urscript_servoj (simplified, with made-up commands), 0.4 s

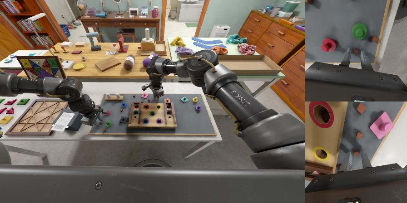R joints 89 -9 -121 53 -64 18 34, 600 -16 32, 0 0 -100, 85 53 0, 27. L joints 95 50 -124 123 -62 -13 56, 400 341 32, 1 0 -100, -98 21 0, 28. Torso joints 696. Base. Head 1 53. Camera 124 2 623, 60 1 -80, 2 -100 0
right: servoj([1.5599, -0.1601, -2.1138, 0.9201, -1.1193, 0.3113, 0.5994])
right: rq_move(192)
left: servoj([1.6633, 0.8750, -2.1674, 2.1412, -1.0893, -0.2291, 0.9810])
left: rq_move(191)
set_torso([0.696])
set_base([0.000, 0.000, 0.0000])
set_head([0.0151, 0.9256])

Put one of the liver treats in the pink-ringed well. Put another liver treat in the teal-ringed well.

right: servoj([1.5607, -0.1588, -2.1128, 0.9227, -1.1200, 0.3106, 0.6001])
right: rq_move(231)
left: rq_move(231)
set_base([0.000, 0.000, -0.0003])
